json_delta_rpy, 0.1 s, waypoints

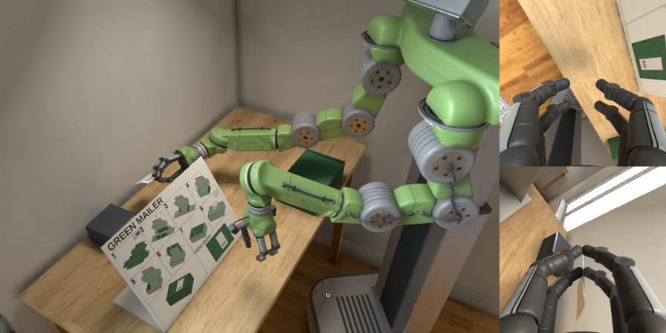R 773 -167 177, 81 58 -10, 32 -28 91, 0, tips 18 -7 146, 18 6 146, -18 7 146, -18 -6 146. L 479 146 160, 0 0 -100, 46 -89 0, 36, tips 18 26 146, 18 -26 146, -18 -26 146, -18 26 146. Base. Camera 562 879 1042, -6 -78 -63, -100 9 -1

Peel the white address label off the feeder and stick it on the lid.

{"right": {"position": {"x": 0.3, "y": 0.8, "z": 0.0}, "thumb": {"thumb_x": 0.0, "thumb_y": 2.9, "thumb_z": -1.0}, "index": {"index_x": 0.0, "index_y": -3.6, "index_z": -1.2}, "middle": {"middle_x": 0.0, "middle_y": -3.4, "middle_z": -1.3}, "ring": {"ring_x": 0.0, "ring_y": 2.9, "ring_z": -1.2}}, "left": {"position": {"x": 0.5, "y": -0.1, "z": -0.4}, "rotation": {"roll": -0.1, "pitch": 0.2, "yaw": 0.8}, "thumb": {"thumb_x": 0.0, "thumb_y": -0.4, "thumb_z": -0.5}, "index": {"index_x": 0.0, "index_y": -0.3, "index_z": 0.1}, "middle": {"middle_x": 0.0, "middle_y": -0.3, "middle_z": 0.1}, "ring": {"ring_x": 0.0, "ring_y": 0.3, "ring_z": 0.1}}, "base": {"forward": -50.1, "left": 20.7, "turn_left": -9.5}}
